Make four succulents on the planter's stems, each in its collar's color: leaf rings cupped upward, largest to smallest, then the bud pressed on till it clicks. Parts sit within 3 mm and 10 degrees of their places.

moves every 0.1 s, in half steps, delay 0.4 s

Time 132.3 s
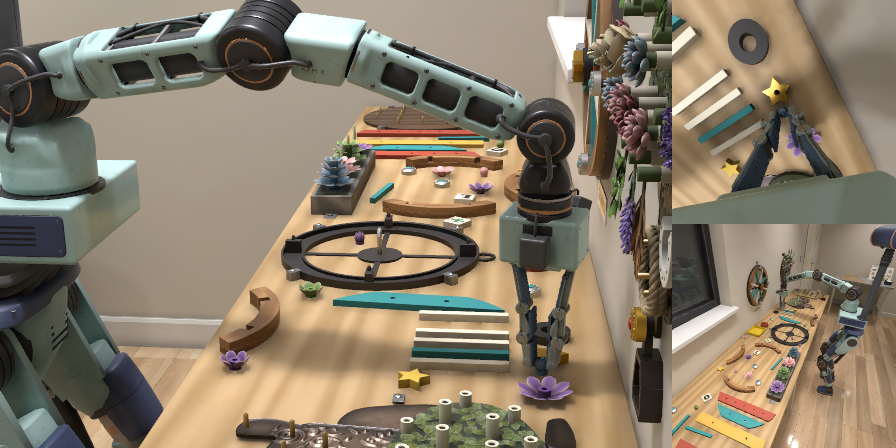C516 R563627557502600505590500455022e479532573

R502502504
R504504509
R504506509
R501508506
hold
hold
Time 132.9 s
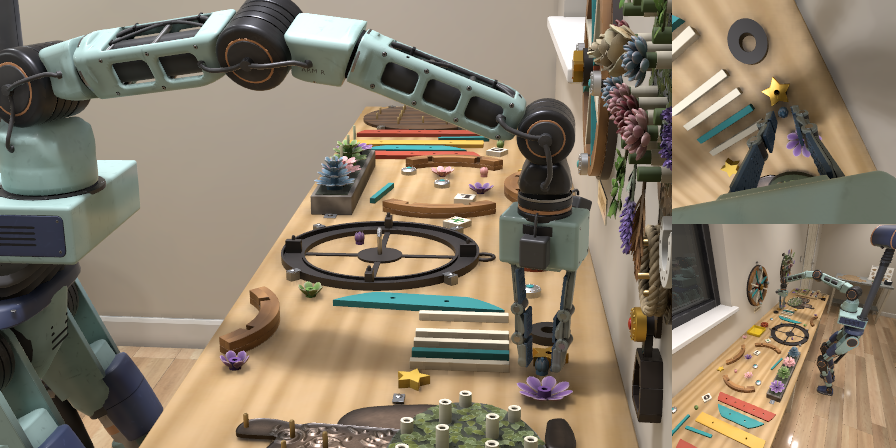C516 R563628557502600505589500455028e480532573

R502500501500500500481
hold
R500500500
hold
hold
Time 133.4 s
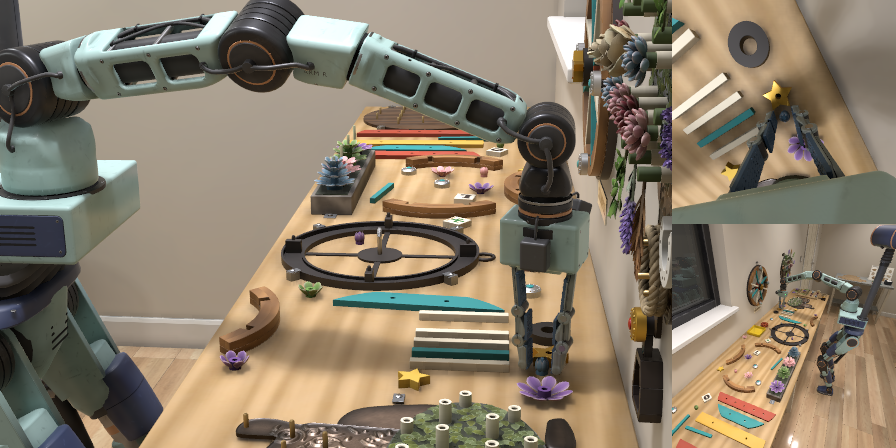C516 R563629558502600505589500455028e480533574

hold
hold
R500500500500500500504
hold
hold
